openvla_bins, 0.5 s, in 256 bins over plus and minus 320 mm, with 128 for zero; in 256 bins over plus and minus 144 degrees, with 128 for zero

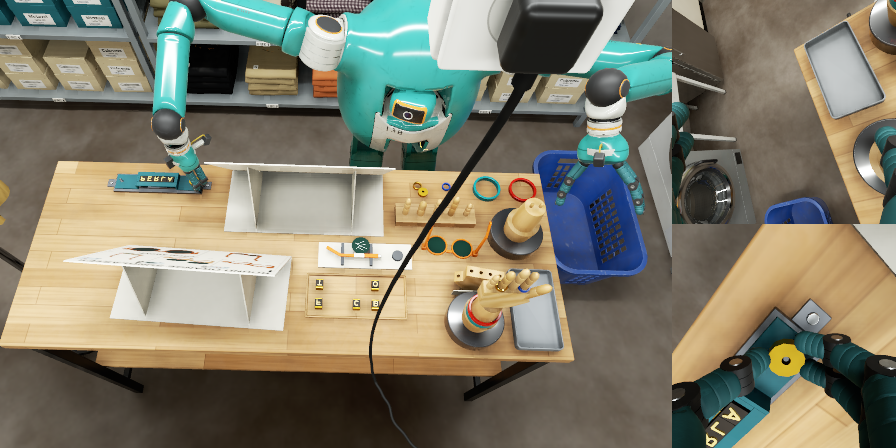R -384 -122 1344, -1 45 89, 68 66 -32, 18, tips 0 -18 145, 12 15 146, -12 18 147. L 546 -45 1033, 15 90 40, -83 -11 55, 126, tips 0 75 145, 12 -74 147, -12 -74 147. Base. Camera 2066, 1 -45 -89

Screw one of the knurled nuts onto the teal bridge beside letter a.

128 129 128 128 152 175 7 128 128 128 128 128 128 128 128 128 128 128 128 128 128 128 255 128 128 128 128 128 128 128 128 128 128 128 128
